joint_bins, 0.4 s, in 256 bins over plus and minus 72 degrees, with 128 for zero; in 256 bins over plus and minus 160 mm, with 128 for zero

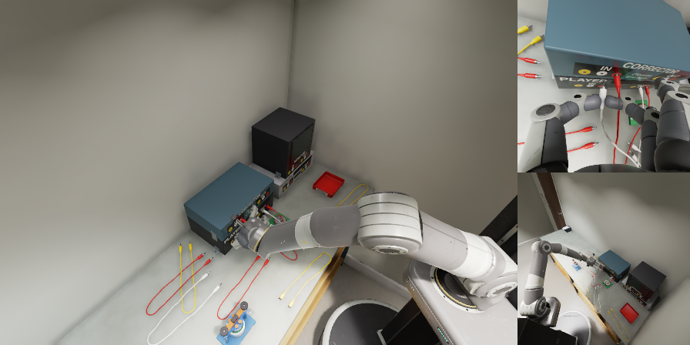R joints 2 50 -28 101 121 -23 8, 605 -420 142, 14 -70 -70, -79 -51 35, 4, tips 0 -16 159, 30 95 177, 0 11 161, -30 94 176. Torso joints 820. Base. Camera 671 211 1017, -15 -73 -67, -98 20 -1

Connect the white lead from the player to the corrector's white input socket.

130 129 129 126 129 128 127 0 128 124 131 128 126 129 128 133 134 128 123 130 128 128 128 128
